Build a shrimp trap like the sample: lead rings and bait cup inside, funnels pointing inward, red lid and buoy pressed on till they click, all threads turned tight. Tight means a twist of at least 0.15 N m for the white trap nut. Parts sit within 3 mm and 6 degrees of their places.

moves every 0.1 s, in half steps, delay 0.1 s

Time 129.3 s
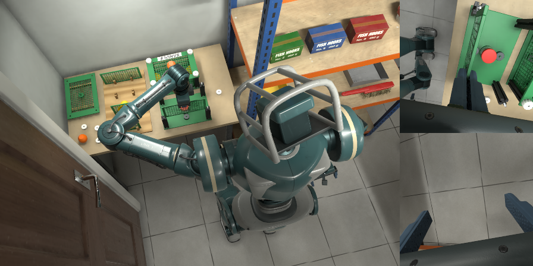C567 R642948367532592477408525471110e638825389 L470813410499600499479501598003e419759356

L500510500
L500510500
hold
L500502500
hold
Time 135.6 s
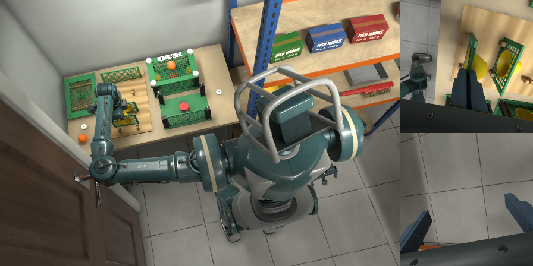C567 R642948367532592477408525471110e637825389 L406819402499600500485500599003e415762327

L537448517500542500500
L554462525498562501500
L562472532498574501500
L565476533500576500500
L564480531499576498500
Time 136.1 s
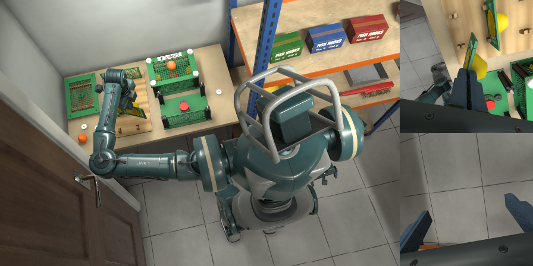C567 R642948367532592477408525471110e637825389 L420808408499600499540501592003e415760334

L564480531499576498500
L565480533500574500500e505488542
L565480533500574500500e506486544
L561482530500572500500e508488543
L555490526499566498500
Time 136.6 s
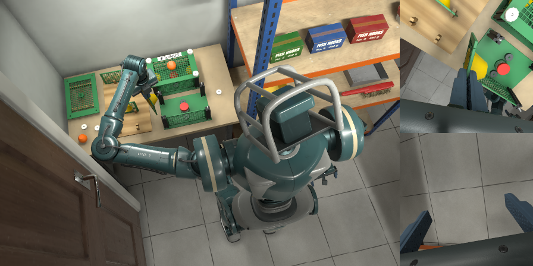C567 R641948367532592477408525471110e637825389 L437803417499600499590501545003e416757346

L540510518499546498500
L523528511502526499500
L509538505502512499500
L501536502
L500522500
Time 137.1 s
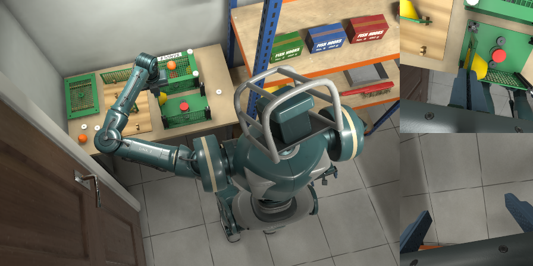C567 R642948367532592477408525471110e638825389 L443809420500600500598500521003e417759350

hold
L500500500
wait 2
L501508502
L501516502
L501518502
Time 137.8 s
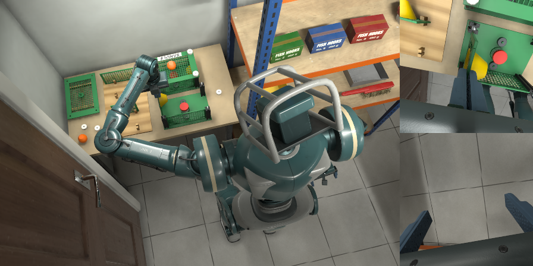C567 R642948367532592477408525471110e638825389 L443811420500600500598500522003e417760350

L500514500
L500508500
hold
hold
hold
L500518500
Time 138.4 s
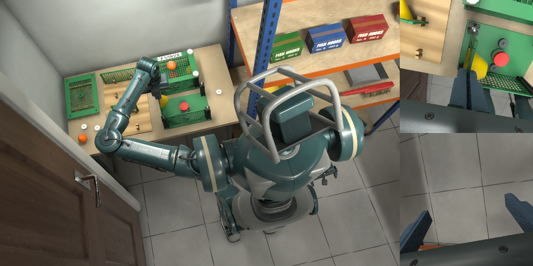C567 R642948367532592477408525471110e638825389 L443814420500600500598500522003e417760350

L500540500
L500554500
L500556500
L498554501
L500548500
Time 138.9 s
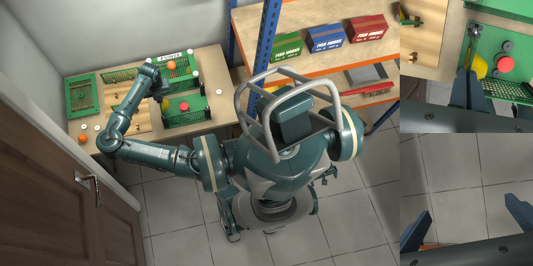C567 R642948367532592477408525471110e638825389 L443826420500600499598500522003e417764350

L500536500
L500524500e501502502
L500520500e501500502
L500518500e501502502
L500512500e501504502
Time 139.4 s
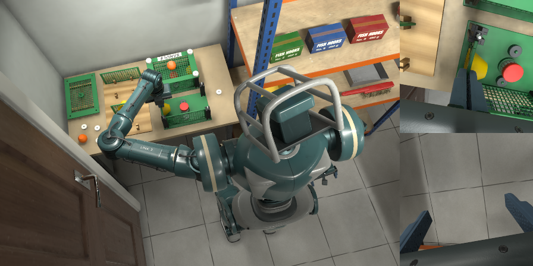C567 R642948367532592477408525471110e637824389 L443834420500600500598500521003e418766351

L500504500e500502500
Le500500500
hold
hold
L500502500500500500513
hold
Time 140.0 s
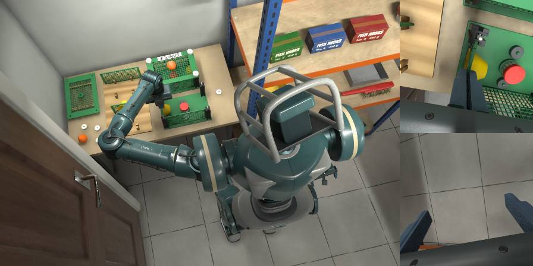C567 R642948367532592477408525471110e637824389 L443835420500600499598500521009e418766351

hold
hold
L500496500
L500480500
L497462499500498500508
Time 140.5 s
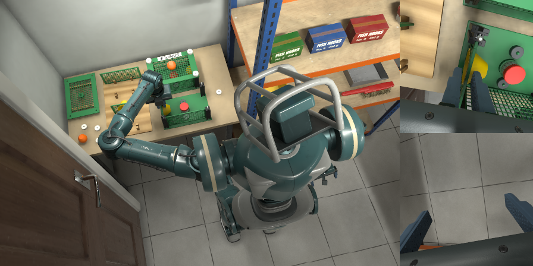C567 R642948367532592477408525471110e637824389 L443833420500600499598500521016e418765351

L482456500500482500500
L463462502500462500500
L446472504500444500500
L435478503500432500500
L430480503500428500500
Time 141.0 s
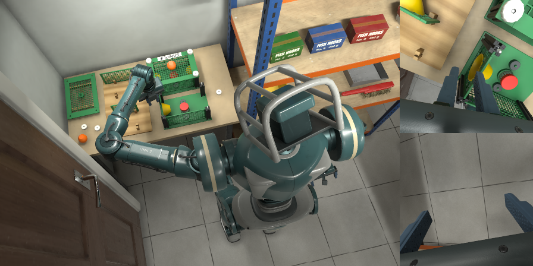C567 R642948367532592477408525471110e637824389 L433824421500600500582501557024e417763348

L433482504500428500500
L433482504500426500500
L431482505500426500500e497490499
L430482503500428500500e499490503
L433482504500430500500e501494506
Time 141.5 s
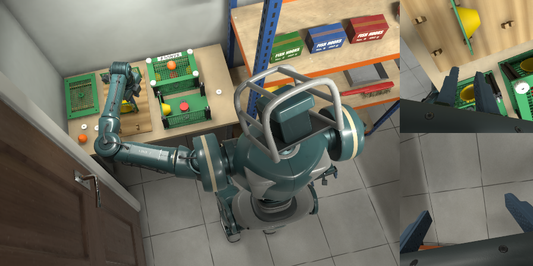C567 R641948367532592477408525471110e637825389 L414819422500600500527500596024e416762347

L435484503500432500500e505494511
L442488504499436503500
L462506503499458503500
L481524503500482500500
L493522499500494500500
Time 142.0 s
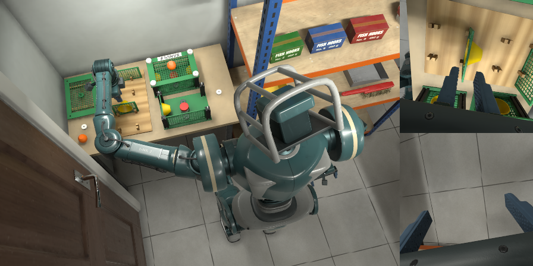C567 R642948367532592477408525471110e637825389 L401819422500600499482501598024e417762349

hold
hold
hold
L501520502
L501540502
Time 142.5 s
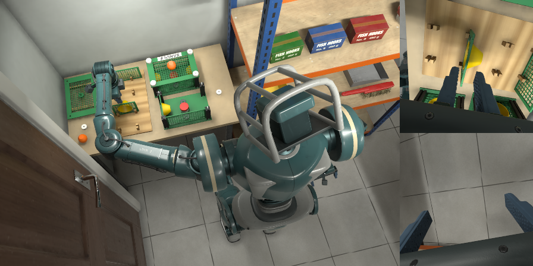C567 R642948367532592477408525471110e637825389 L401822422500600499481501598024e417762349

L500550500
L498548501
L500542500
L500534500500500500476
L500518500
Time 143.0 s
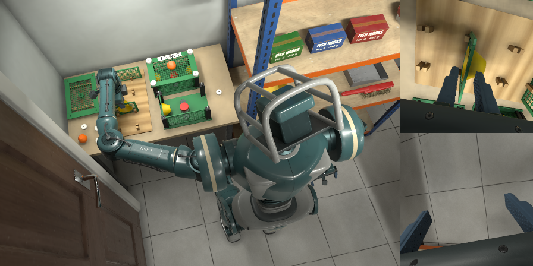C567 R642948367532592477408525471110e637825389 L401833422500600499481501598018e417766350

hold
hold
L500496500
L500478500
L500456500
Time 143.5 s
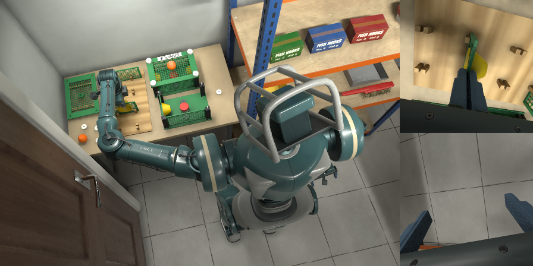C567 R642948367532592477408525471110e637825389 L401832422500600499481501598003e417766350

L500438500
L500430500
L500426500
L502428499500498500500e502474499
L511430499500494500500
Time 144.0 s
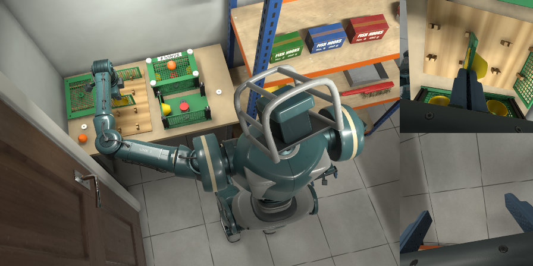C567 R642948367532592477408525471110e637825389 L401814422499600499481500598003e417760349

L527436500500488500500
L558454505500472500500
L588474508500454500500
L609490509499444498500
L619500511499438498500e505496520
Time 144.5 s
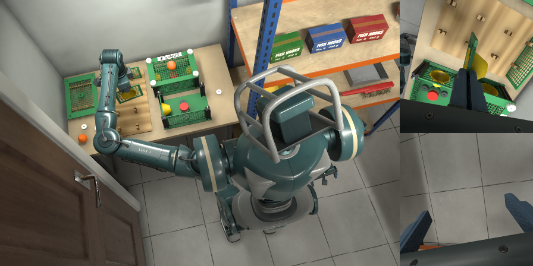C567 R642948367532592477408525471110e637825389 L419803424499600500451500587003e417758349

L622504512499436498500e508494530
L623504511499436498500e510494535
L622504509500436500500e514494542
L622504509500436500500e518496551
L623502511499436498500e525492559
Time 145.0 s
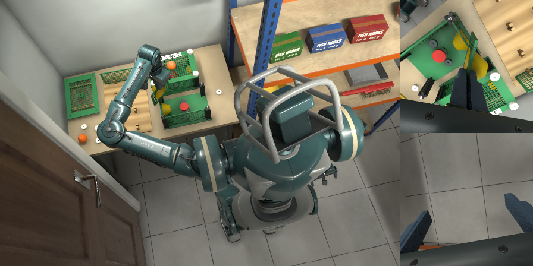C567 R642948367532592477408525471110e637825389 L452804427499600500411499546003e420756360

L622504512499436498500
L622502512502434499500
L618504509502436499500
L602504508500446500500
L581508507499458498500e538492550
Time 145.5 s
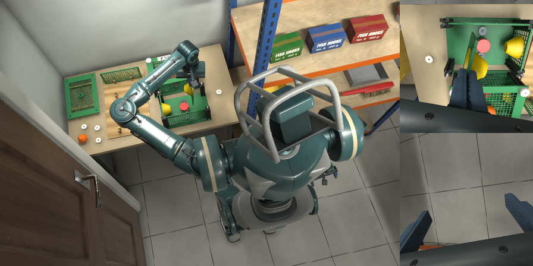C567 R642948367532592477408525471110e638825389 L484805429499600499400499491003e430755378

L546520504499474498500
L517528503502488499500
L503522501
hold
hold
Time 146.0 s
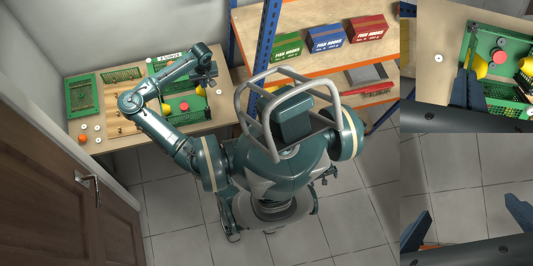C567 R642948367532592477408525471110e637825389 L490810430500600500402499479003e433756381

hold
L500506500
L500512500
L500514500
L500512500
L500510500
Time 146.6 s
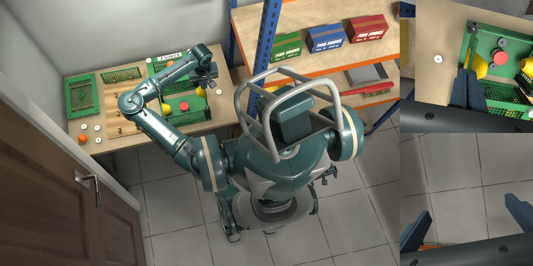C567 R642948367532592477408525471110e637825389 L490812430499600500402499479003e433757381

L500510500
hold
hold
hold
L500518500
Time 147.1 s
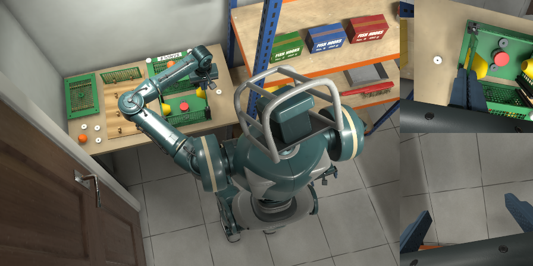C567 R642948367532592477408525471110e637825389 L490814430499600500402499479003e433758382

L498540501
L498554501
L501556502
L500554500
L500548500
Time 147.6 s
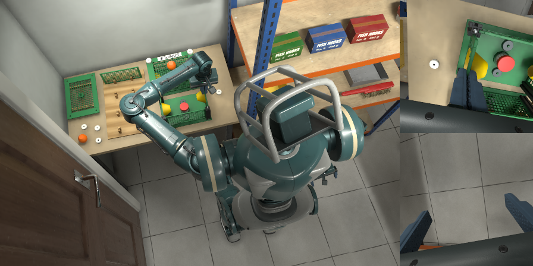C567 R642948367532592477408525471110e637825389 L490826430499600500402499479003e433764382

L500534500
L500524500
L500522500
L500520500e500504500
Le501496502
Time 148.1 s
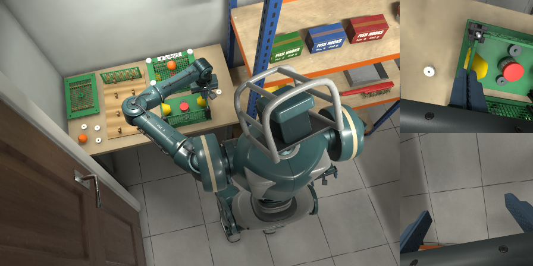C567 R642948367532592477408525471110e637825389 L490834430500600500402499479003e434767382

L500502500
hold
hold
L500502500500500500513
hold
hold
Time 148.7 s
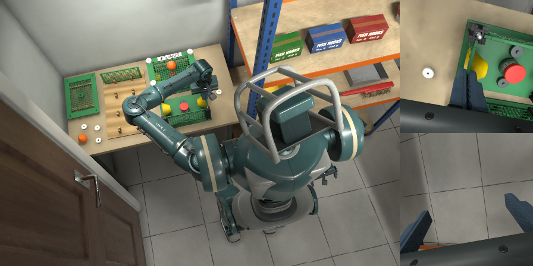C567 R642948367532592477408525471110e637825389 L490835430499600500402499479009e434767382

hold
L500488500
L500468500
L485458501500506500508
L460462500500516500500
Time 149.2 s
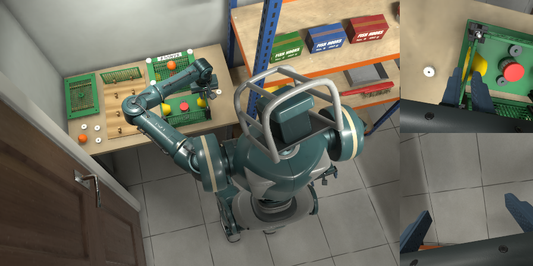C567 R642948367532592477408525471110e637825389 L490831430499600500402499479016e433764381

L429472501500528500500
L402482501500540500500
L390488503500546500500
L385488503500546500500e466492445
L385488503500548500500e473490449
